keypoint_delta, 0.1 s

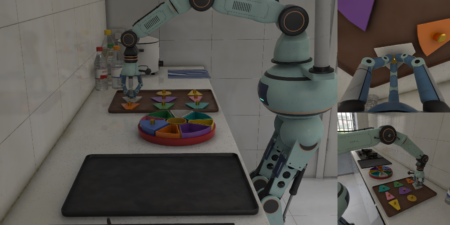R -171 479 1772, -1 100 0, -87 -1 -50, 9, tips 0 -11 146, 10 6 146, -12 7 146. Base. Camera 514, 0 30 95, 100 1 0

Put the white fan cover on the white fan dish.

R502475495515499509486499493t500525483i467482471m532481473 B500500500
